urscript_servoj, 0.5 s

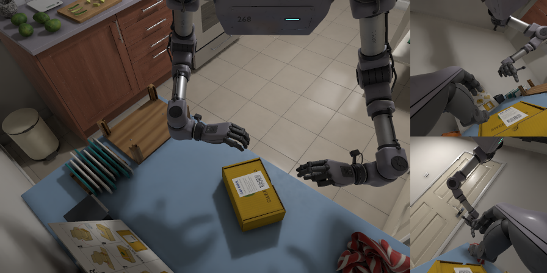R joints -33 11 115 98 -77 -97, 189 -53 198, 11 76 -64, 9 64 77, 34, tips 15 22 124, 23 71 125, 5 71 126, -13 72 121, -33 73 110. L joints -12 24 88 119 -84 -95, 292 151 183, 1 -84 -55, -21 53 -82, 43, tips 15 -18 125, 23 -75 126, 5 -75 125, -11 -40 66, -27 -38 59. Torso joints 736. Base. Camera 783 -66 963, -62 -12 -78, -11 99 -6
servoj([-0.5774, 0.1859, 2.0153, 1.7047, -1.3414, -1.6987]) # right
rq_move(164) # right
set_thumb([0.015, 0.022, 0.124]) # right
set_index([0.023, 0.071, 0.125]) # right
set_middle([0.005, 0.071, 0.126]) # right
set_ring([-0.013, 0.072, 0.121]) # right
set_little([-0.033, 0.073, 0.110]) # right
servoj([-0.2080, 0.4104, 1.5316, 2.0709, -1.4654, -1.6507]) # left
rq_move(142) # left
set_thumb([0.015, -0.018, 0.125]) # left
set_index([0.023, -0.075, 0.126]) # left
set_middle([0.005, -0.075, 0.125]) # left
set_ring([-0.011, -0.040, 0.066]) # left
set_little([-0.027, -0.038, 0.059]) # left
set_torso([0.736])
set_base([0.000, 0.000, 0.0000])

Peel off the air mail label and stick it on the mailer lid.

halt
